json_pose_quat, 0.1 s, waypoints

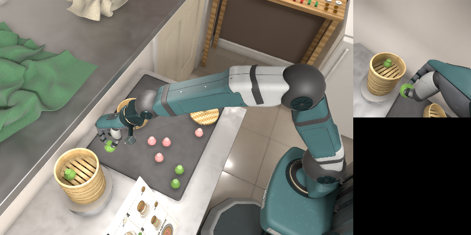R 657 242 261, 0 19 -98, 99 11 3, 4, tips 15 33 124, 16 58 125, 7 45 63. Base. Camera 300 545 1016, 24 -54 -81, -87 -49 7
{"arm": {"position": [0.657, 0.242, 0.261], "rotation": [0.061, -0.662, -0.744, -0.071], "gripper": 0.004, "thumb": [0.015, 0.033, 0.124], "index": [0.016, 0.058, 0.125], "middle": [0.007, 0.045, 0.063]}, "base": [0.000, 0.000, 0.000]}

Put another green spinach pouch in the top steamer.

{"arm": {"position": [0.674, 0.268, 0.277], "rotation": [0.061, -0.653, -0.751, -0.075], "gripper": 0.000, "thumb": [0.016, 0.043, 0.121], "index": [0.018, 0.049, 0.122]}, "base": [0.001, 0.000, 0.000]}
